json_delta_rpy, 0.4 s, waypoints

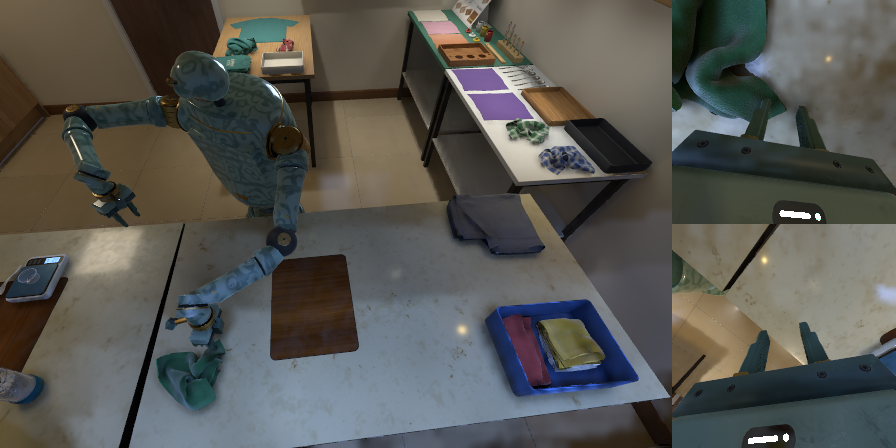R 461 -244 149, 0 0 -100, 100 1 0, 43. L 651 245 21, 10 4 -99, -92 -38 -11, 36. Base. Camera 751 716 981, -55 -27 -79, -43 90 -1

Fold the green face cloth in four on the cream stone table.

{"right": {"position": {"x": -0.7, "y": 0.1, "z": 0.7}, "rotation": {"roll": -0.3, "pitch": 0.3, "yaw": 0.0}}, "left": {"position": {"x": 0.0, "y": 0.0, "z": -6.0}, "rotation": {"roll": 0.0, "pitch": -0.1, "yaw": 0.0}}, "base": {"forward": 0.2, "left": -0.2, "turn_left": 0.0}}
